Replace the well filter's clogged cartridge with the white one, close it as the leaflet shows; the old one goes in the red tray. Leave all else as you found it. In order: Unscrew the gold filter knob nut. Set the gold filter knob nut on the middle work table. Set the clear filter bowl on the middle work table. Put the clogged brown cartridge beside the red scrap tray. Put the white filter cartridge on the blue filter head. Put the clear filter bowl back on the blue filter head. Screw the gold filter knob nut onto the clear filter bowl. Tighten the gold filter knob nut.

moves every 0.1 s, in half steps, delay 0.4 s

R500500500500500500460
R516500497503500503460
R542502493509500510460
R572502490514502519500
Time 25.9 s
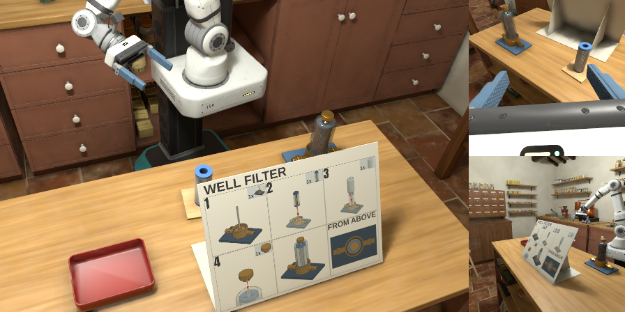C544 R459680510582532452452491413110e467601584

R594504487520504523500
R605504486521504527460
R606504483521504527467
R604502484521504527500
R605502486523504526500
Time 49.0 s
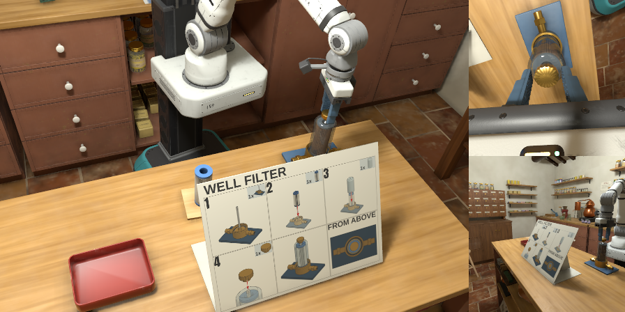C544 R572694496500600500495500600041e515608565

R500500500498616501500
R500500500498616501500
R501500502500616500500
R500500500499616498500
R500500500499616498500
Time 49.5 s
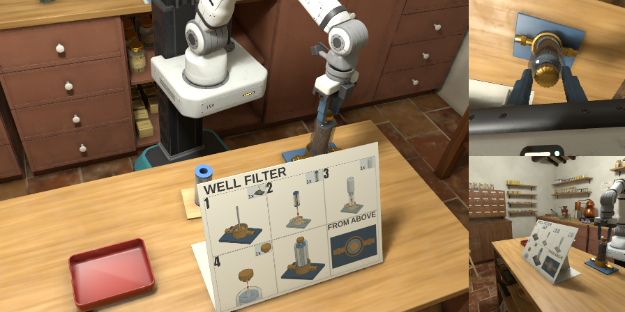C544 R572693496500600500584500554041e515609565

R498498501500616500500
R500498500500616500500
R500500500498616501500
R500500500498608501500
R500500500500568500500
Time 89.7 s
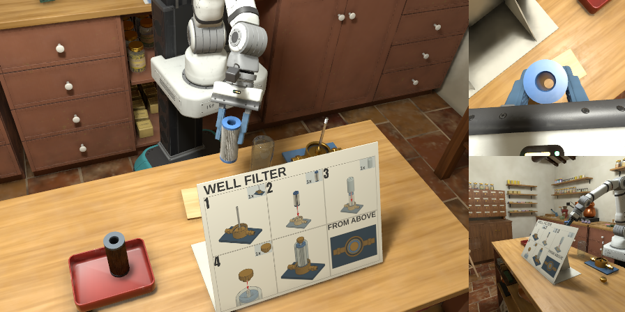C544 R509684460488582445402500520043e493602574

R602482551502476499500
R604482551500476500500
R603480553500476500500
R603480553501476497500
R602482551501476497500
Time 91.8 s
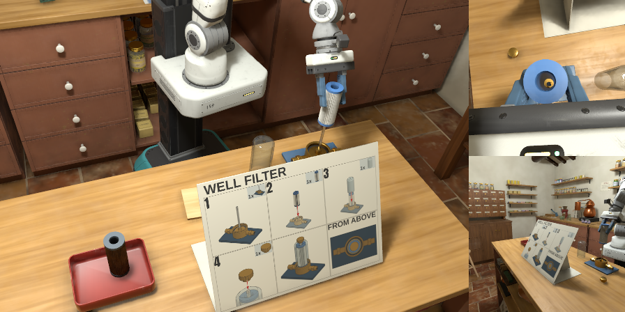C544 R572684493516582445404500471043e501600586

R500536500
R500528500
R498524501
R499522503
R500512500
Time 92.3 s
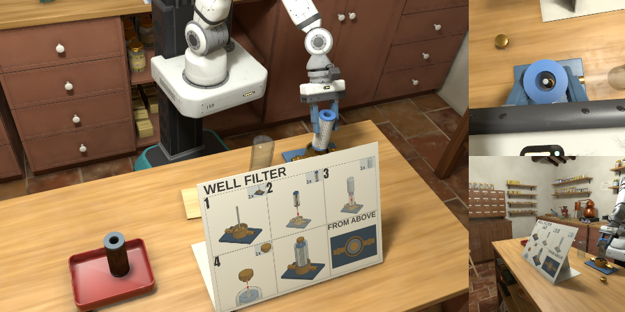C544 R572705493517583446404500470043e509603578

R500504500
hold
hold
R500504500500500500518
hold
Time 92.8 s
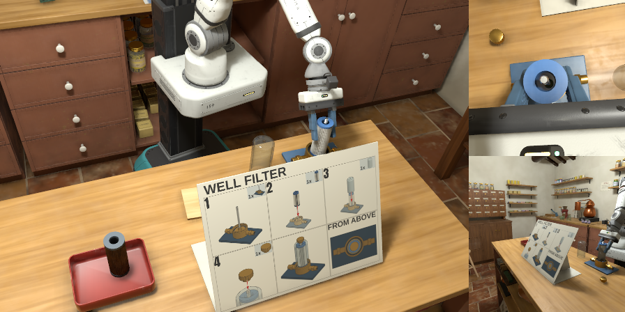C544 R572711493517582446404500471043e511604576

hold
hold
hold
hold
hold
hold
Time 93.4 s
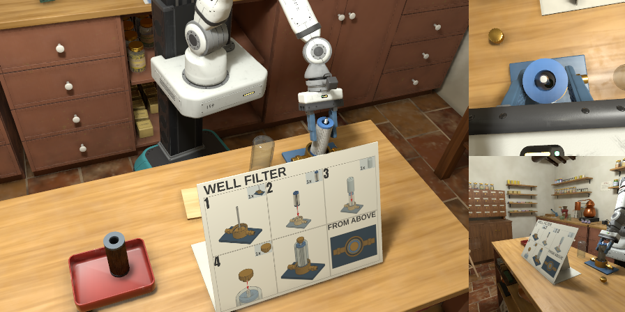C544 R572711493517583446404500470054e511604576

R499474504500500500512
R497444511
R493414517
R489402518500502500517
R475412514501506502500
R458436507501508502500
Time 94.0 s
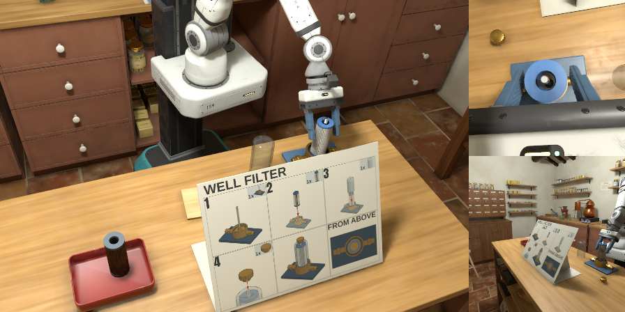C544 R572708493517583446404500470067e510604577

R434474491502514499500
R416508479502520499500
R405532471503522501500
R402542470503524501500
R400546469501524502500
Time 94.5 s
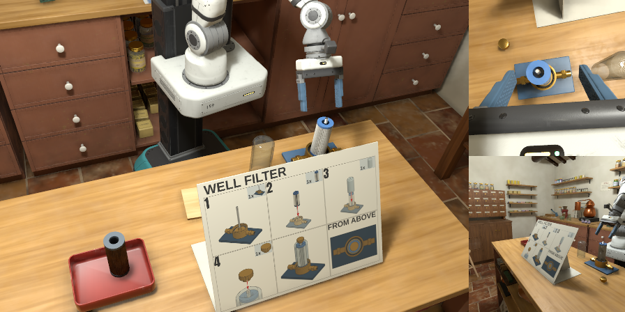C544 R565687497514583446403500475088e499599588

R402544470501522502500
R421536477501518502500
R445526484500514500500
R472514492500508500500
R491504497
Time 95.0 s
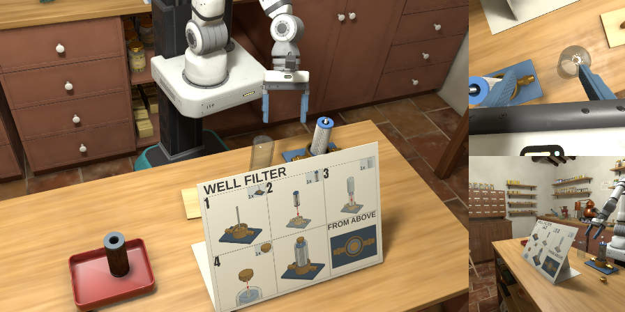C544 R540697489503584445400500495088e495599588

hold
hold
R500522494500500500490
R501544485
R501560477
R501560477
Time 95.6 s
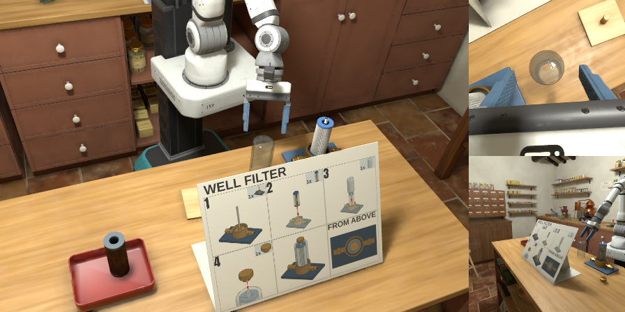C544 R530701486499584446400500503088e495599586

R500554481
R499544484
R499526490
hold
hold
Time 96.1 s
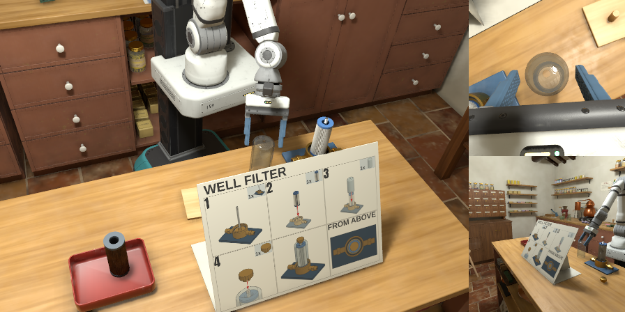C544 R530712482498584446400500503078e499602576

hold
R500500500500500500460
R500500500500500500460
R500500500500500500460
R500500500500500500460
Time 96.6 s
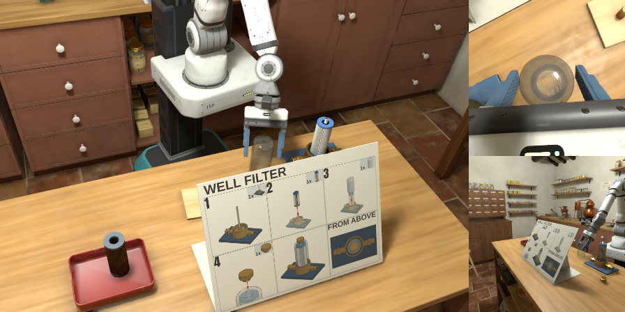C544 R530718480499584446400500503078e501603571

R500498500500500500460
R500498500500500500490
R500500500500500500490
R500500500500500500490
hold
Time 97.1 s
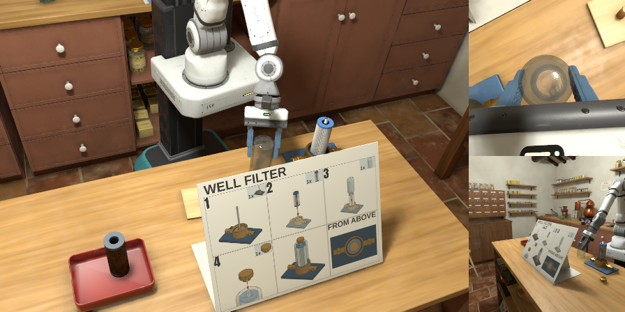C544 R530718480499584446400500503059e502603571

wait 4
R500472500
R500444500
R508414504500498500500
R516400505500496500500
R532396509500494500500
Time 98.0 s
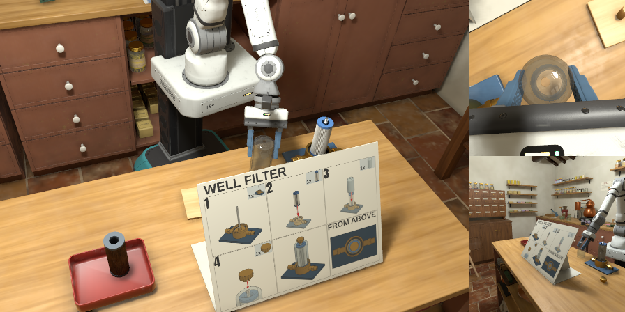C544 R530718480498584446400500503058e502603571

R544400513500490500500
R560410519500486500500
R572418521500484500500
R581430525500482500500
R588438527500480500500
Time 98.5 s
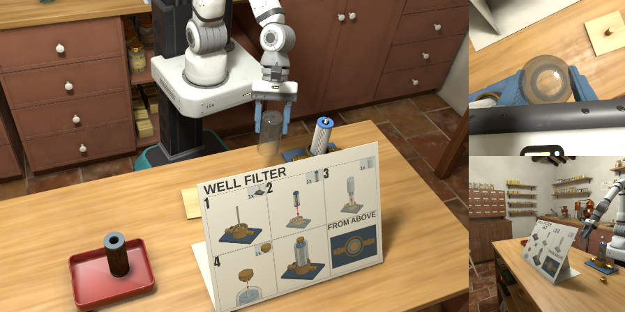C544 R535695481500584446400500500058e496600583

R593444527500478500500
R591448528500480500500
R579464525500482500500
R565482519499486498500
R541508510499490498500
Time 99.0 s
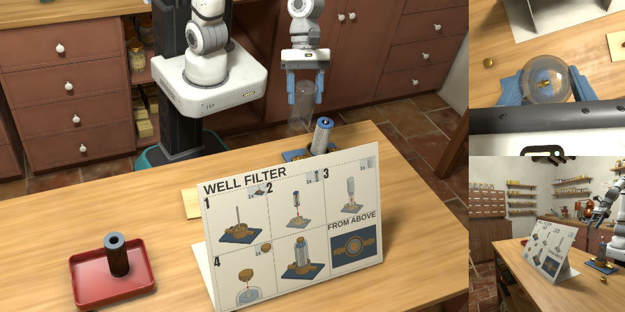C544 R553677487508584446401500486058e495599589

R521528506
R505524503
R501508502
hold
R500500500
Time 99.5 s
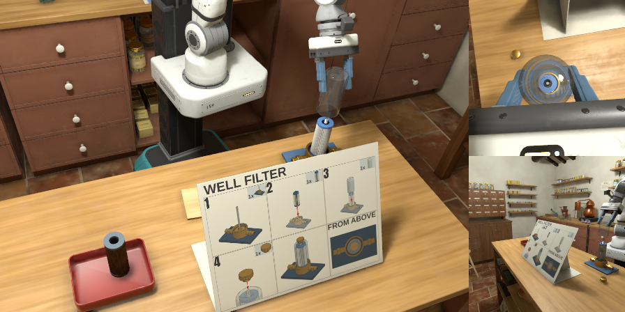C544 R572671493516584448404500471058e499599588

hold
hold
R498520501
R498546501
R500574500
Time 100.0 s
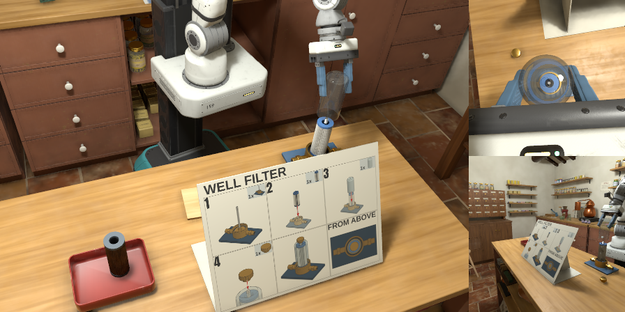C544 R572673493516584448404500471058e500600587

R500588500
R501598502
R501594502
R501576502502498499500
R500552500
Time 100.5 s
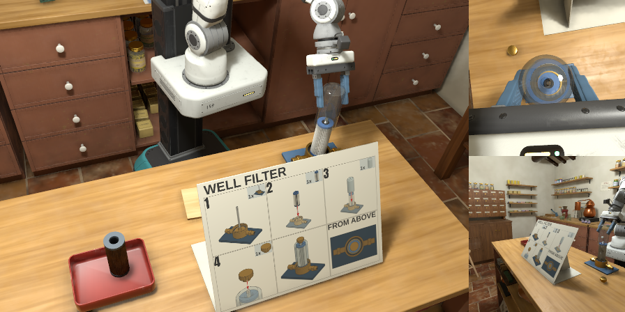C544 R572684493516584448404500471058e502600585

R498526501
hold
hold
hold
R500506500
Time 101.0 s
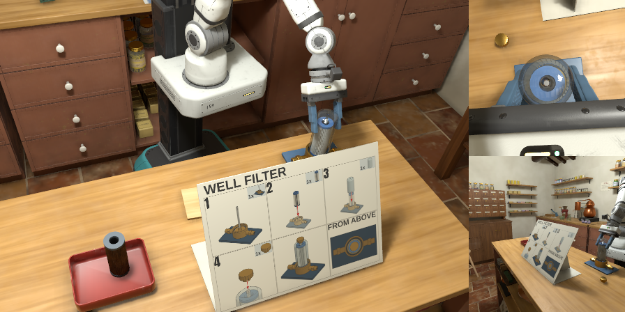C544 R572704493516584449404500470058e508603578

R501516502
R501522502
R500520500
R498512501
hold
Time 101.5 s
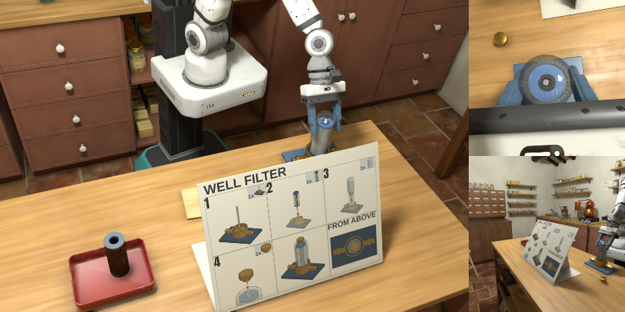C544 R572705493516584449404500471058e509603578

hold
R500504500
R500504500500500500517
hold
hold
hold
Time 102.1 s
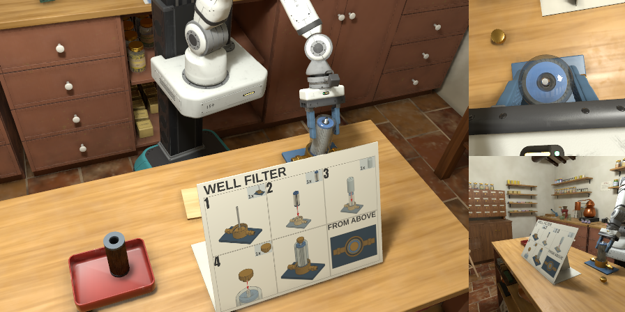C544 R572708493516584448404500470058e510604577

hold
hold
R498474507500500500513
R494446514
R493420523
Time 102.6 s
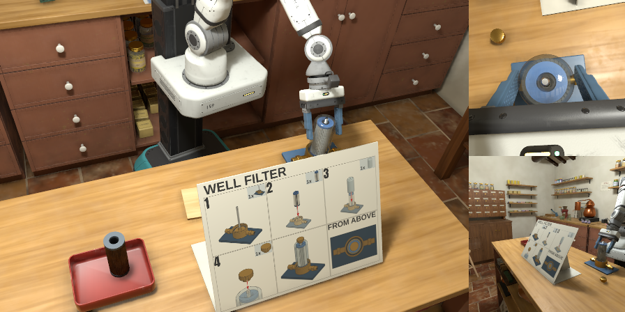C544 R572709493516584448404500470075e510604576

R495414523501500502470
R509430510505498503500
R526460496514496504500
R548494474523492507500
R567514460529488512500
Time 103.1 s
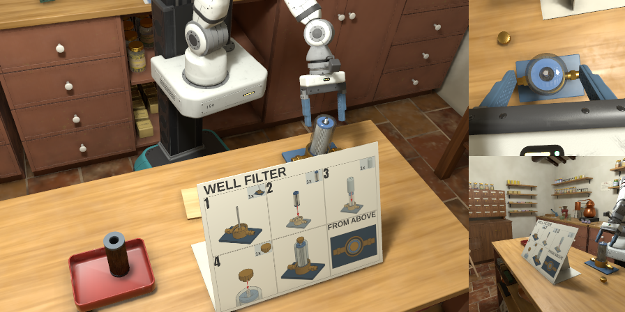C544 R571697496516584448404500470088e505601582

R577524452531486513500
R579528452533486513500
R577532451531486513500
R577542451531486513500
R570560455528488514500
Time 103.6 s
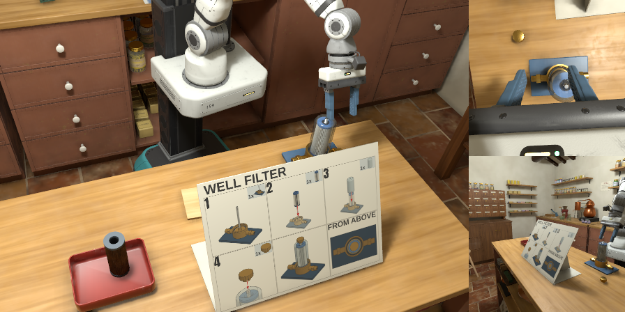C544 R582691492513593465407500464056e510604577

R559578460523490512500
R542592472515492508500
R526596483510496505500
R512580492505498503500
R505558496
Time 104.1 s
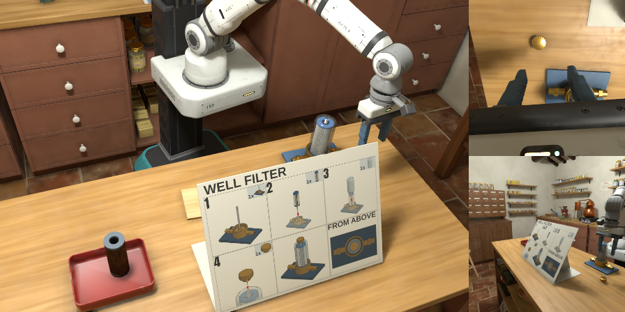C544 R602703480503600493412500453056e534624551

R502530499
hold
hold
R498498501
R498502501500500500495
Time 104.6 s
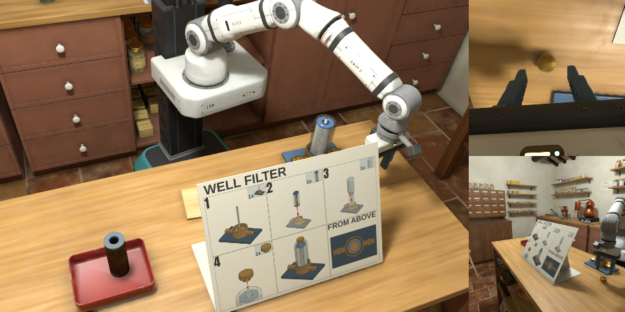C544 R607724476500600500414500450056e544641541

R500522500
R500544500
R500554500
R500546500
R499528503
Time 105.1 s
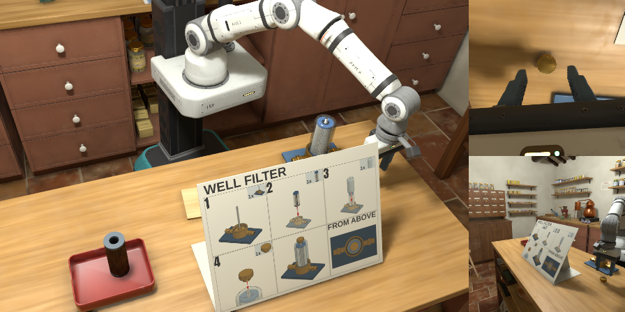C544 R607725476500600500413500450056e544641541

hold
hold
hold
R500500500500500500460
R500500500500500500460
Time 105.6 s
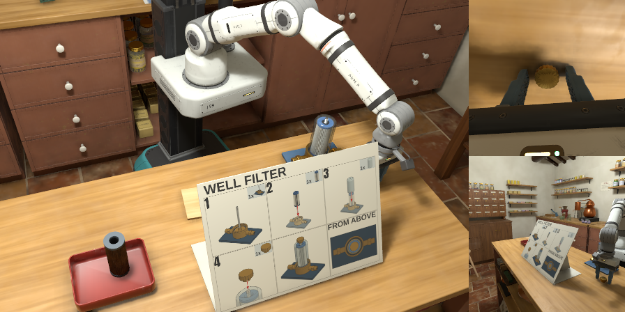C544 R607735476500600500413500450051e546645539

R501500497500500500460
R501500497500500500460
R500500500
hold
hold
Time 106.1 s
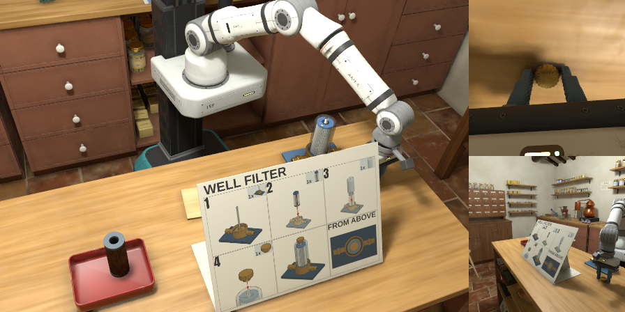C544 R607735476500600500413500450035e546644539

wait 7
R501474502
R501444502
R500410500
R498396501
R494388502
R486388509
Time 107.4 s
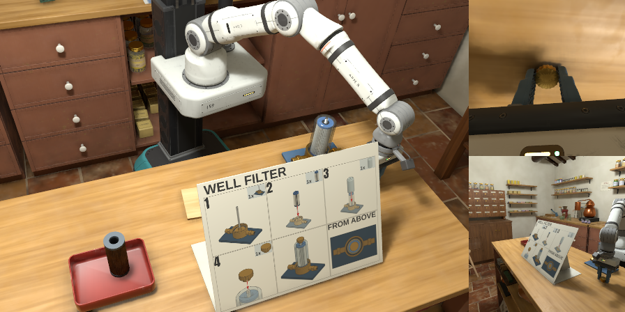C544 R607735476500600500413500450031e546644539

R469396516500502500500
R452406526
R432422538500502500500
R420438546500504500500
R411454549
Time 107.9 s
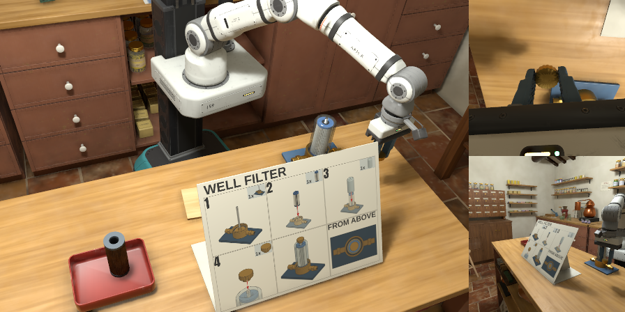C544 R606708477500600500414500450031e542636543

R407464550503504501500
R415472548503504501500
R427478542
R452498526501502502500
R473516515
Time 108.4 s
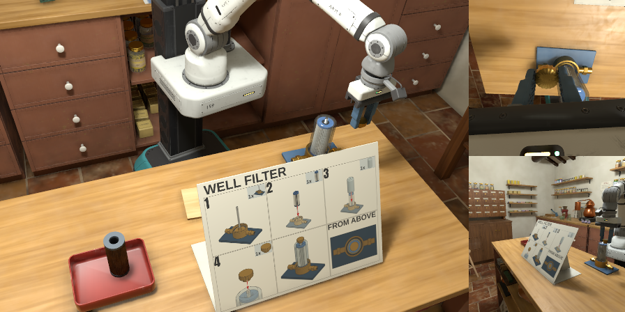C544 R588689487501600499412500452031e526617556

R491518505
hold
hold
hold
R498512501
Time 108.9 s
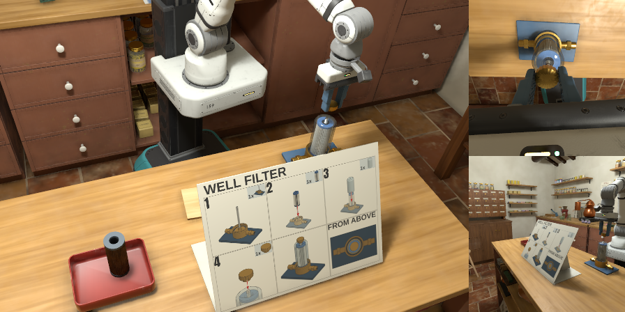C544 R572686496500600500411500454031e515608566

R498522501
R500526500
R500520500
R500516500
R500514500
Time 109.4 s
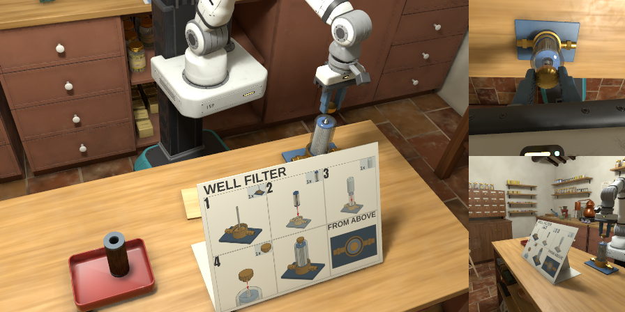C544 R572688496500600500411500454031e515608566

R500510500
hold
hold
R500506500500546500500
R500506500499594498500
